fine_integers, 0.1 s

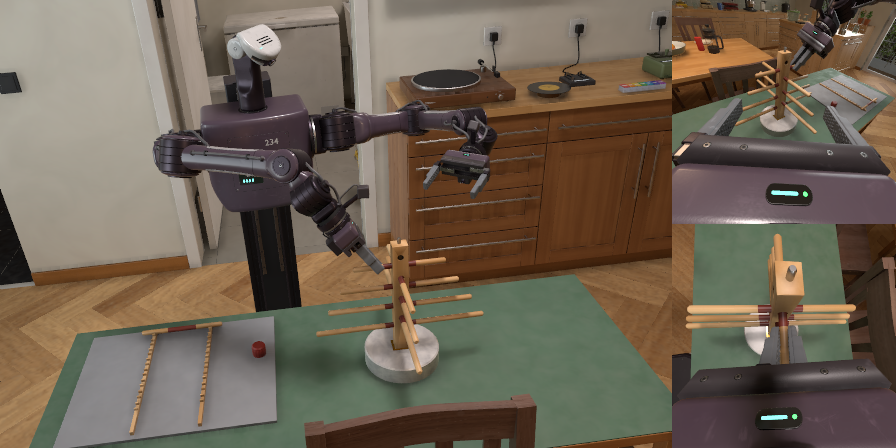R 622 192 1024, 22 58 -79, 97 -9 21, 10. L 430 428 1080, 70 -68 -23, -69 -72 0, 110. Base. Camera 1688 -64 1732, -87 14 -48, 20 98 -7
62164,19240,102360,-19547,-19144,-8564,1027,42992,42769,108017,19972,-8029,15806,11000,0,0,0

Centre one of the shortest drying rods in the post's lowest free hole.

62150,19263,102376,-19542,-19146,-8566,2627,42981,42790,108012,19972,-8029,15808,11000,0,1,1
